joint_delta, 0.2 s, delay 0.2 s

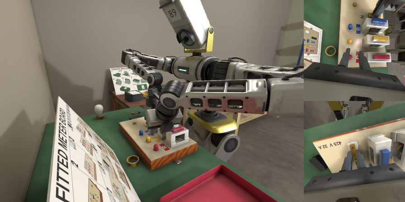R joints 103 12 -108 127 -89 70 -81, 254 -7 867, 0 0 -100, -23 97 0, 14. L joints 98 85 -105 132 -68 58 -48, 310 200 914, 3 -58 -81, -100 -6 1, 27. Torso joints 360. Base. Camera 462 669 1183, -26 -92 -29, -96 28 -2

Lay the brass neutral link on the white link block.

R495498494497493497501486 B500500500
